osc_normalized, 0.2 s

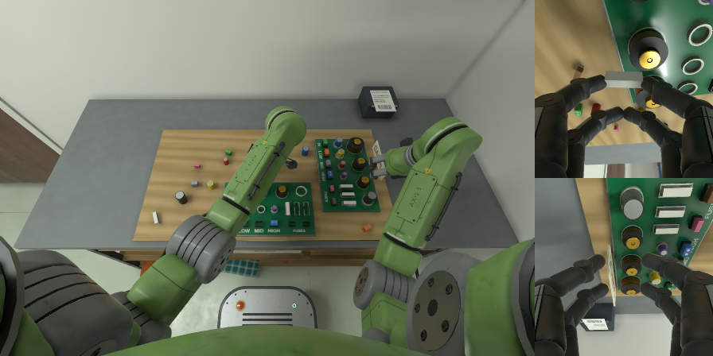R 468 -340 145, 34 0 -94, -1 100 0, 37, tips 18 -27 146, 18 26 146, -18 26 147, -18 -26 147. L 491 43 90, 9 33 -94, -97 25 0, 34, tips 19 25 147, 18 -26 147, -18 -7 142, -18 7 142. Base. Head 0 60. Camera 99 -1 744, 50 0 -87, 0 -100 0

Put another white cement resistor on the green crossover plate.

[0.000, 0.000, 0.000, 0.000, 0.000, 0.000, 0.41, 0.000, 0.000, 0.000, 0.000, 0.000, 0.000, 0.000, 0.000, 0.000, 0.000, 0.000, 0.000, -0.188, -0.297, -0.014, 0.011, 0.003, 0.115, 0.70, 0.000, 0.006, 0.007, 0.000, -0.018, 0.007, 0.000, -0.012, 0.009, 0.000, 0.012, 0.009, 0.000, 0.000, 0.000, 0.000, 0.000]
